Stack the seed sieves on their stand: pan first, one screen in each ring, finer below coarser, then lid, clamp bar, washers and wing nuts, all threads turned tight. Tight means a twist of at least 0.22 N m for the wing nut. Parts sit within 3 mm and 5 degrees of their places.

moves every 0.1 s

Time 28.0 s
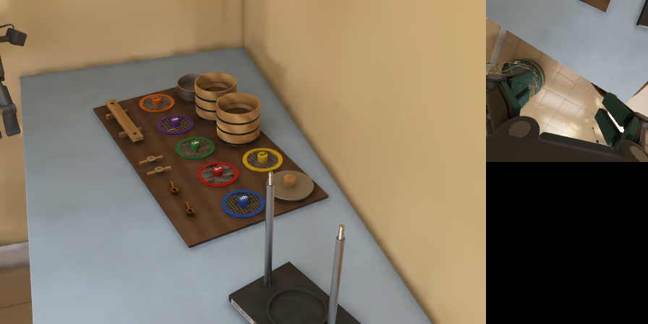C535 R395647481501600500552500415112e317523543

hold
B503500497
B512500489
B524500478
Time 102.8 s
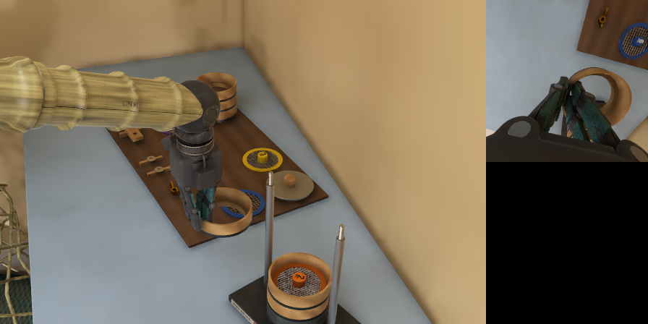C535 R479697475500600501590500544009e400588404

R501492448500493500500e468513471
R503492448499493500500e470514474
R510492449499492500500e478513481
R519493452499492500500e487511488
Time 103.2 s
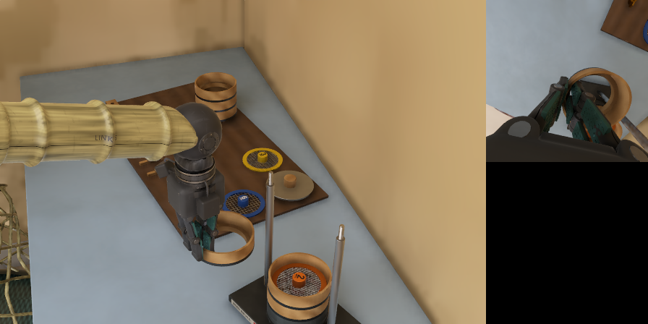C535 R481694452499600501584500554009e387595393

R530494458499493500500
R538496465499494499500
R540499473
R538502481
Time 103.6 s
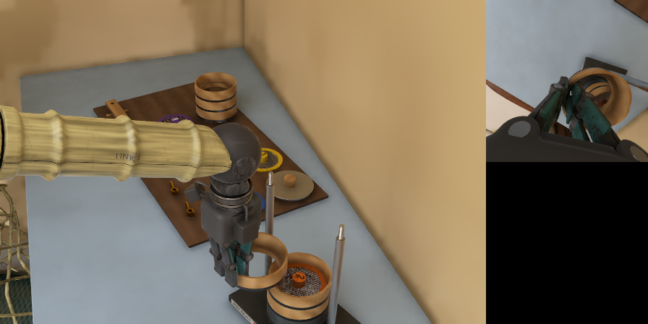C535 R494693439499600501580500560009e390596394

R530503488e520502512
R520503494e514503508
R510501498e507502504
hold
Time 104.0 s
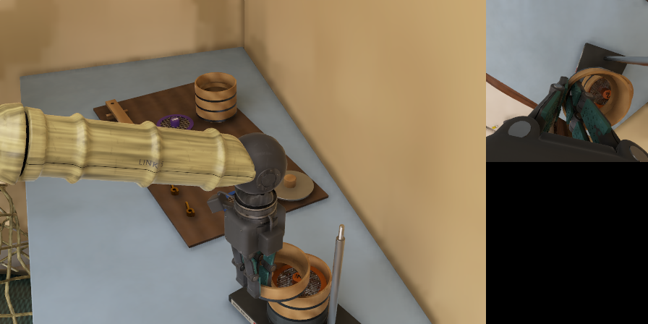C535 R504695434500600500580500560009e396597398

hold
hold
hold
hold
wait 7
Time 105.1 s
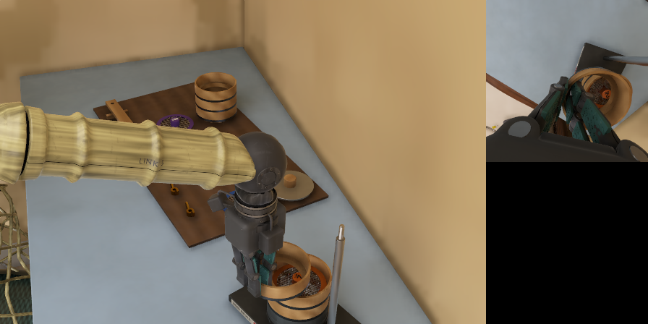C535 R504694435500600500580500560009e396597398

R507501507
R514502513
R520504516
R520504517
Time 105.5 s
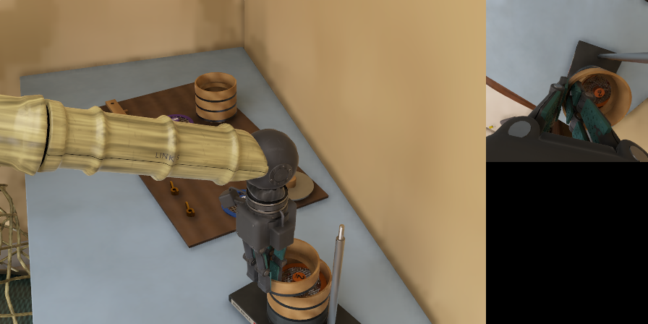C535 R509696439500600500580500560009e403597402

R515505512
R509507508
R504508503
R501507501
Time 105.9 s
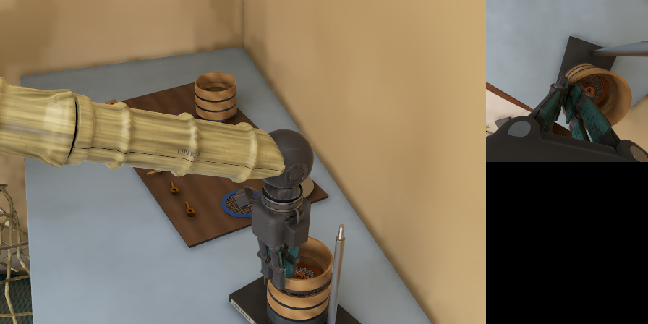C535 R514699442500600500580500560009e408597407

R500506501
R499506501
hold
hold
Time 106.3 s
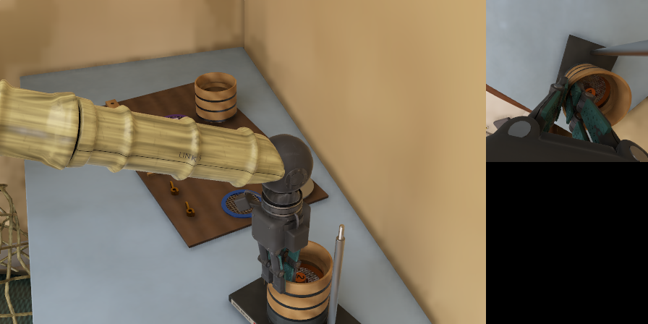C535 R514701443500600500580500560009e409598407

R499502500500500501512
Re500504498
R500501500500500500500
hold
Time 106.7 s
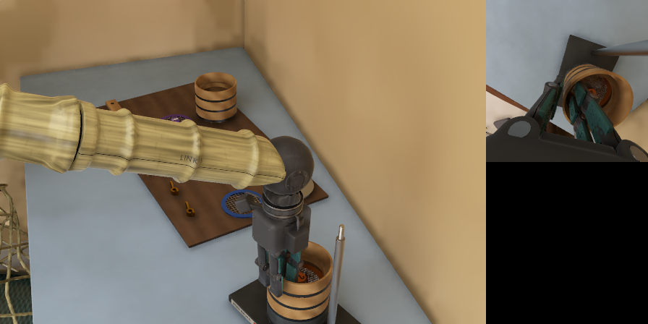C535 R514702442500600500580500560022e409599406

R499492501
R499480502
R495473504500501500515
R487475507500503500500
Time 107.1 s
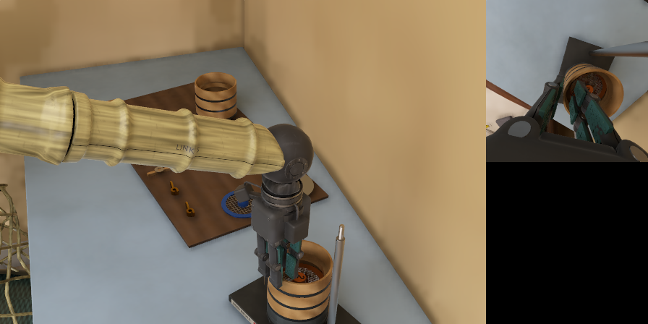C535 R513695443500600500580500559022e407596406

R475483513500506500500e482490490
R463491520500508500500e478491487
R458498529500509501500e482492490
R462503538500510501500e491492497
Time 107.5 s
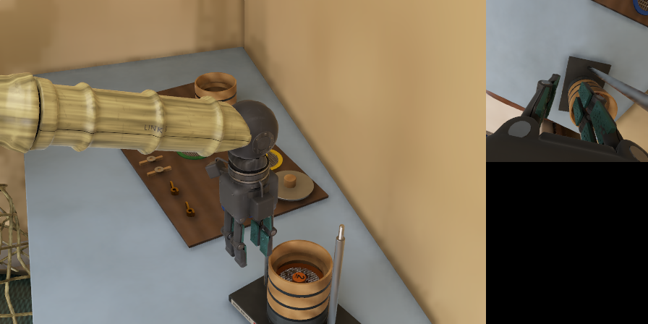C535 R499690451500600500586500550037e398591402

R470508544500510501500e502491506
R477511548500509501500e511489514
R483511551500509501500e518489520
R490510553500509500500e524490526
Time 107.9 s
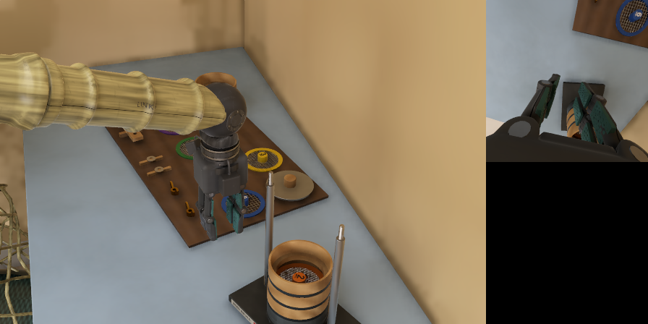C535 R489694472500600499593500537037e402587407

R497510554501509500500e529491531
R504511553501509501500e532492536
R509511553501509501500e534495540
R512511552500508500500e533498541
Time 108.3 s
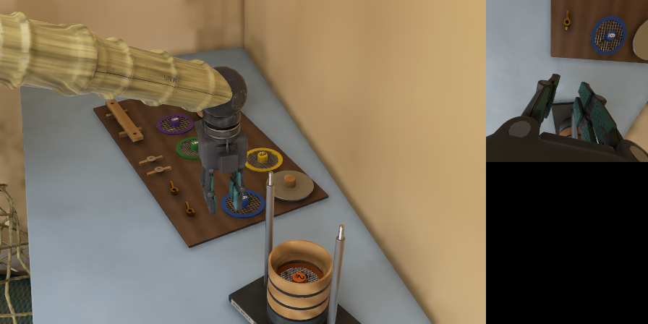C535 R491699495499600500597501524037e416583422

R513510552500508500500e531499541
R514510552501509500500e530501543
R514510551501509499500e528502544
R514510551500508499500e526504544
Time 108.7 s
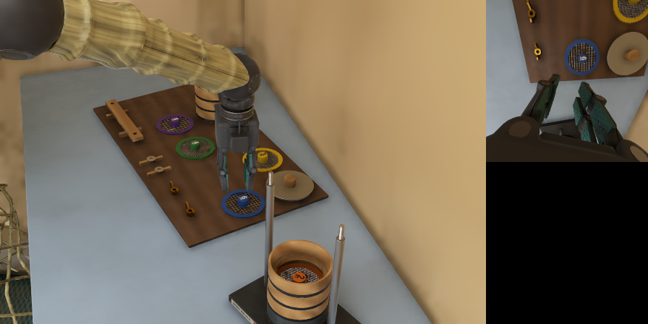C535 R497704517499600500599501511037e430583441

R514510552500508500500e525506545
R514510552501508500500e523507546
R514510552501508499500e521508546
R514510551500509499500e519510546
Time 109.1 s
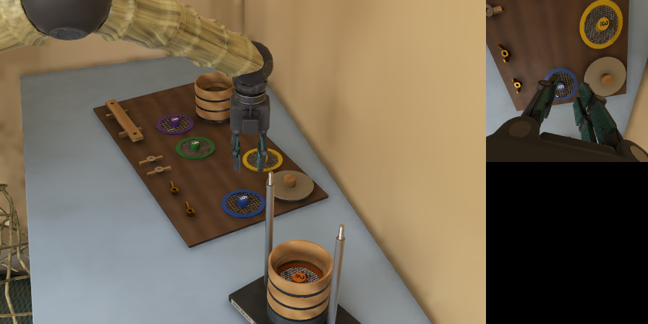C535 R504708540499600500600501499037e441586461

R514511551500509499500e518512546
R514512551500509500500e516514546
R512512548500507500500e513514544
R509513543e511515539
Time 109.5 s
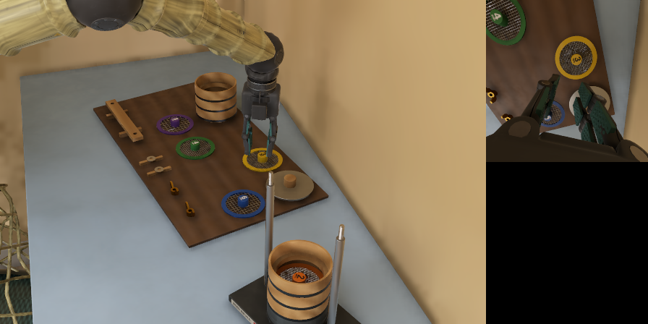C535 R510714562499600500599501486037e448592482

R507512534501501499500e508513530
R504510523e505510520
R502507513e503507510
hold
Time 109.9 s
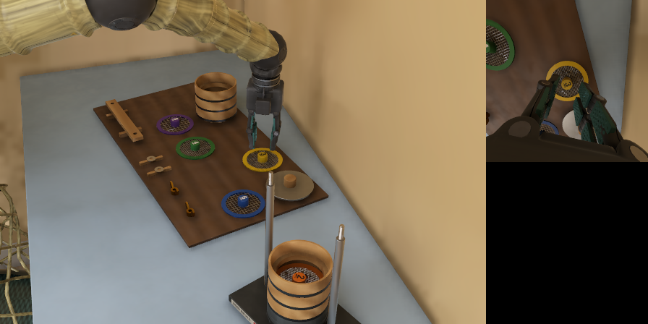C535 R513718573499600500599501485037e451597492

hold
hold
hold
hold
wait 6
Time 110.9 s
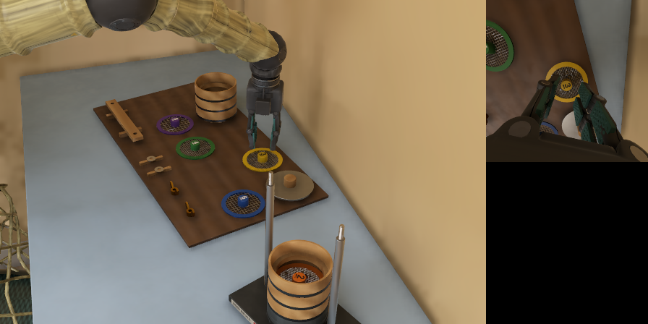C535 R513718573500600500599500485037e451597492

R499514499
R499526499
R499525500
R500515501
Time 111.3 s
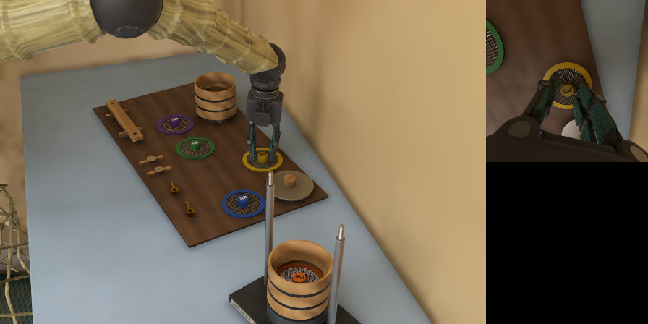C535 R513726573499600500599501485037e453601493

hold
R500501500
R500500500500500499463
hold
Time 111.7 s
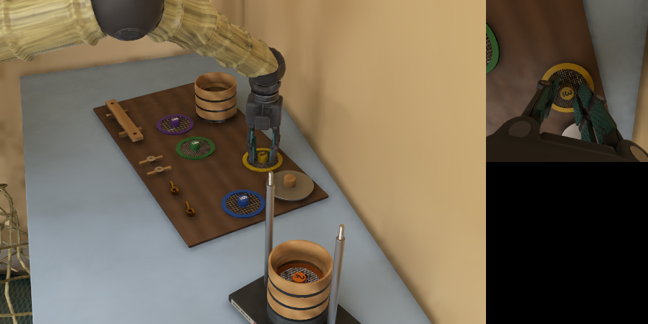C535 R513728573500600500599500485033e453602494

hold
hold
hold
hold
R500492500e499498497
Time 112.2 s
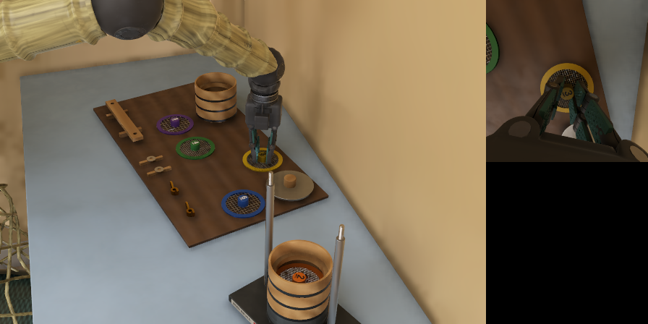C535 R513728573500600500599500486020e453602494

R500483500e498493496
R499471497500502500500e495484492
R498465492499505501500e492477489
R501467479499507501500e491478480
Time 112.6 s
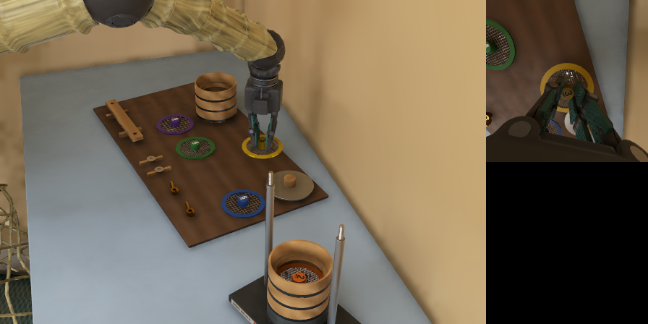C535 R512715570500600500598500481020e451595490

R507473465500509500500
R511480455500510500500
R513483451500509501500e491491466
R513485450500509501500e491494465
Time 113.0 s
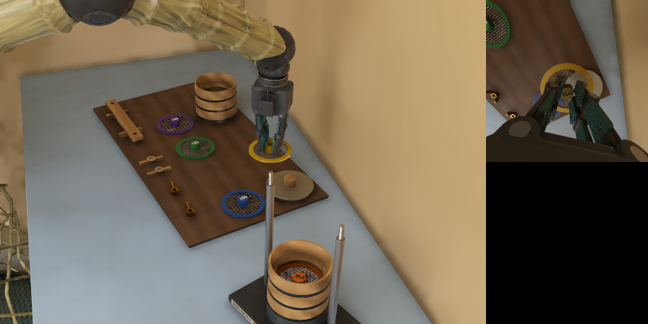C535 R517706550500600500594500467020e446588477

R513487450500510500500e490494467
R514487450499510500500e489493469
R514487450499509500500e490496470
R514487450500509500500
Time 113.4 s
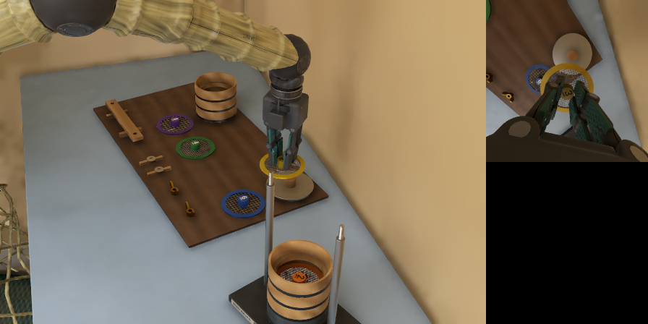C535 R522701528500600500589500454020e441586463

R514487449500509500500
R514486449499510500500
R513487450499510500500e489499475
R513487450499509500500e489501474
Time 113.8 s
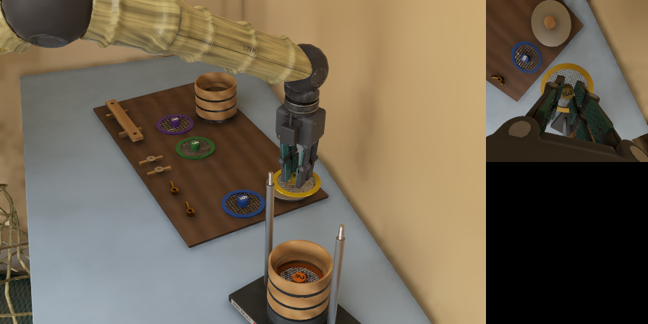C535 R527696508500600500582500443020e436584451

R513487449500509500500e489501476
R513487450500509500500e490500479
R511487450499510500500e490501480
R508488449499510500500e488500479
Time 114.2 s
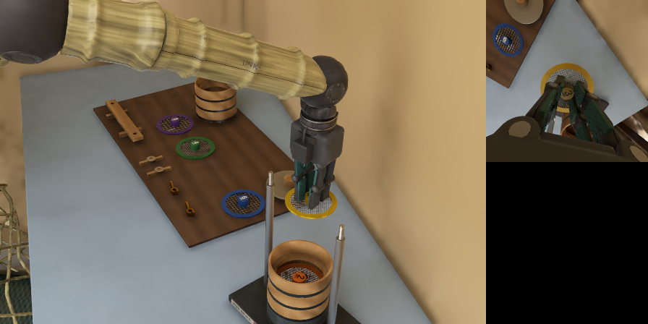C535 R532690483500600500571500430020e431585441

R504490448499510500500e486501477
R498493447499510500500
R493498448500509500500
R487503455500506500500
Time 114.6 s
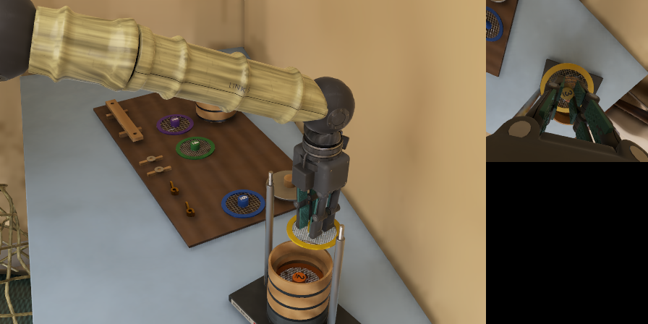C535 R530688460500600501561501421020e424585430

R483507463499503500500
R485507474e485502480
R489505485
R494503494
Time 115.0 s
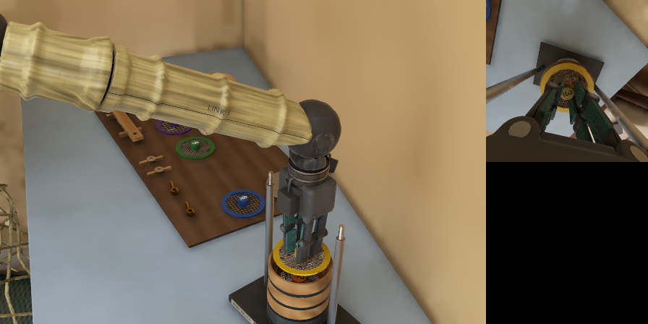C535 R524691450500600500560500420020e418586422

hold
hold
hold
hold
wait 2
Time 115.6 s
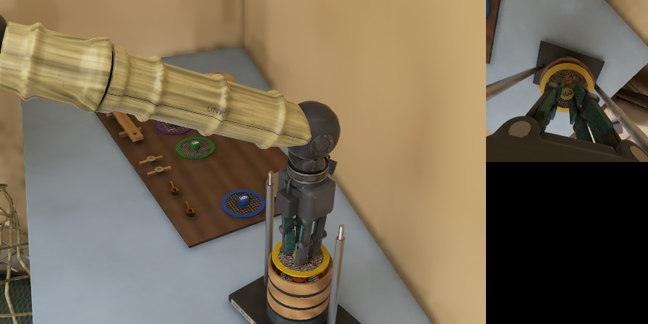C535 R524691450500600500560500420020e417586421

hold
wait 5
R500502501
R500506501
R499515501
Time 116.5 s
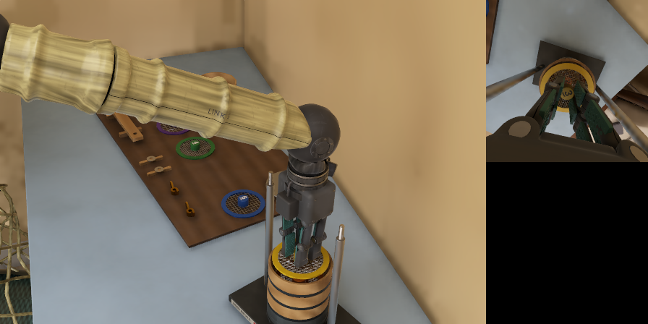C535 R524693450500600500560500420020e418587422

R499521500
R500519500
R500513500
R499505501500501499500
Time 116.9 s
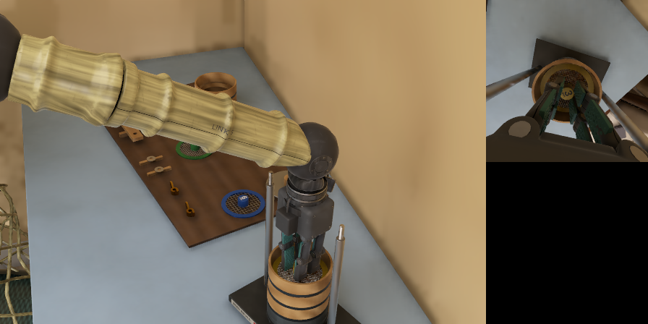C535 R524700450500600500560500420020e420590422

R499501501
hold
hold
R500501500500500500514
hold
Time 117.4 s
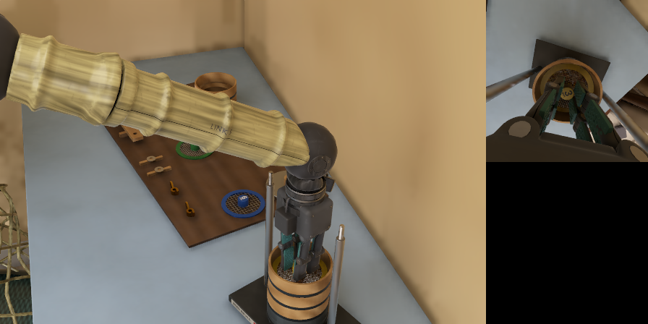C535 R524700450500600500559500420020e420589422

hold
hold
R499492501
R500480501e494494497
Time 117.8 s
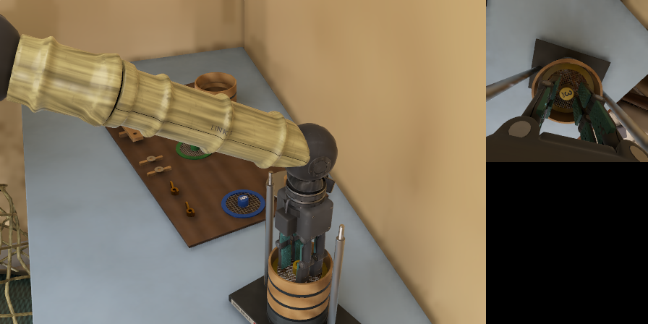C535 R524700450500600500559500420034e420589422

R503471505500499500490
R508469513500497500500
R514472526500496500500
R517476539500494500500
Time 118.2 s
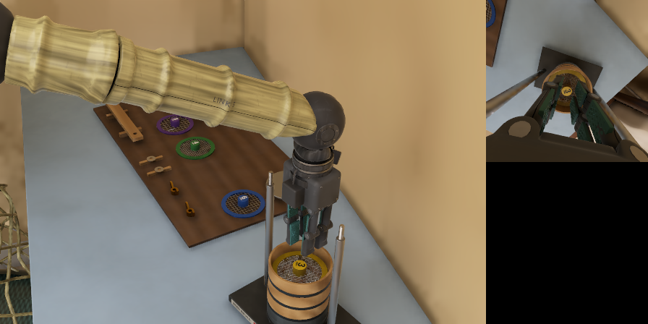C535 R527687455500600500562500422024e420585425

R511481547500493500500e514493524
R500484550500493500500e509491520
R490488551500493500500e505487518
R485491552500493500500e503487516
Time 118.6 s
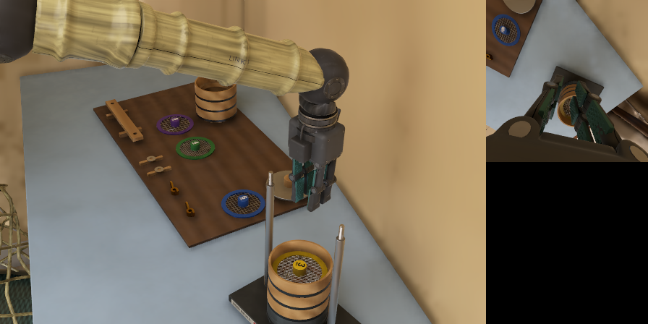C535 R529680476500600500570500429024e424580435

R482496552500493500500e503488516
R480501551500493500500e504490516
R479503551501493500500e505491517
R479504550501494500500e506493519
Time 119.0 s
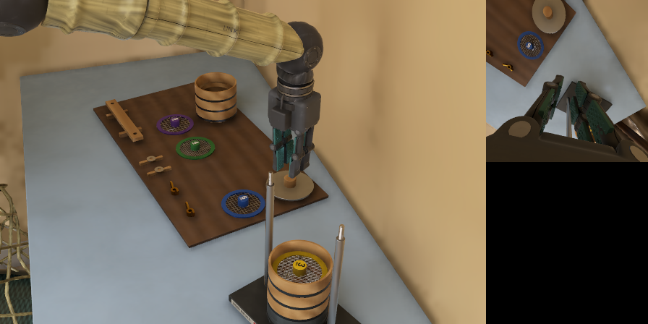C535 R521680499500600500577500437024e426575442

R479505550500494500500e507494521
R479505550500493500500
R479505550501493501500
R479505550501493501500e508496524
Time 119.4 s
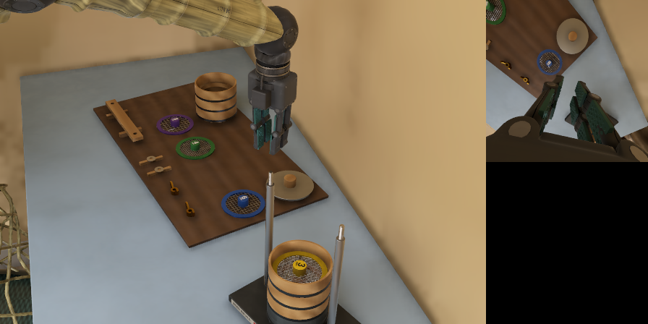C535 R514682518501600499583499444024e430572453

R479505550500493500500e509497525
R479505550500494500500e508497527
R479506550501494500500e508497529
R479506550501493500500e508498530
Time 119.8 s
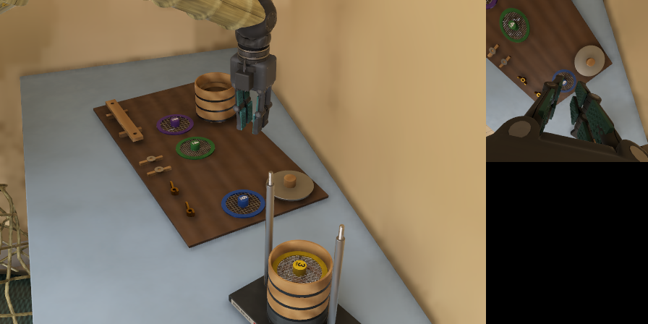C535 R504685543500600500588500453024e433570465

R479505549500493500500e508499531
R480505550500494500500e508500532
R480505550501494500500
R479505550501493501500
